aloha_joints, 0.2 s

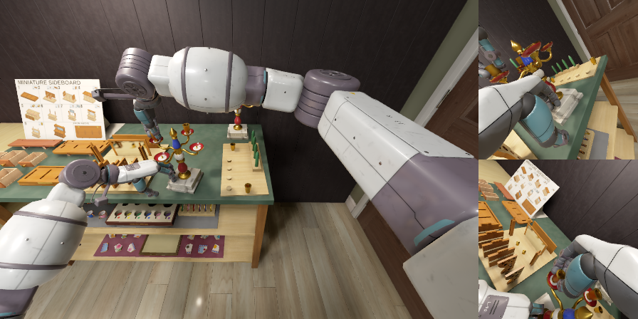R joints 119 26 -84 92 56 -80 67, 847 20 226, 0 1 -100, 100 0 0, 8, tips 8 45 150, 34 70 154, 9 77 154. L joints 65 28 -31 94 79 -65 -41, 770 41 43, 13 -34 -93, -30 88 -36, 61, tips 22 -17 153, 30 -99 155, 6 -99 154. Torso joints 417. Base. Head -24 40. Camera 218 -34 560, 70 -32 -64, -41 -91 0
[1.141, 0.495, -0.540, 1.641, 1.383, -1.138, -0.724, 0.51, 0.022, -0.017, 0.153, 0.030, -0.099, 0.155, 0.006, -0.099, 0.154, 2.070, 0.458, -1.464, 1.609, 0.984, -1.401, 1.170, 0.07, 0.008, 0.045, 0.150, 0.034, 0.070, 0.154, 0.009, 0.077, 0.154, 0.417, 0.000, 0.000, 0.000, -0.422, 0.690]

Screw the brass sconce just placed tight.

[1.150, 0.490, -0.562, 1.620, 1.364, -1.158, -0.711, 0.49, 0.022, -0.017, 0.153, 0.030, -0.099, 0.155, 0.007, -0.091, 0.155, 2.073, 0.448, -1.469, 1.603, 0.974, -1.429, 1.201, 0.00, 0.023, 0.069, 0.143, 0.031, 0.061, 0.150, 0.008, 0.063, 0.149, 0.417, 0.000, 0.000, 0.000, -0.422, 0.690]
